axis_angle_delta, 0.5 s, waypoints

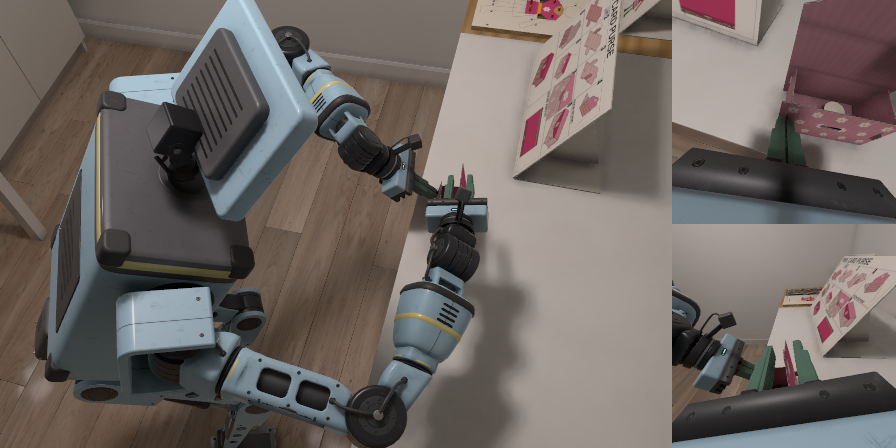R 636 9 960, 36 91 -22, 93 -33 16, 26. L 604 94 824, 68 -21 -70, -33 -94 -3, 0. Base. Camera 322 -755 2050, 4 56 -83, 98 -19 -8

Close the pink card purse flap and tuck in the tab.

right position: 0.0 0.0 0.0; gripper: 0.0
left position: 0.0 0.0 0.0; gripper: 0.0
base: 0.0 0.0 0.0
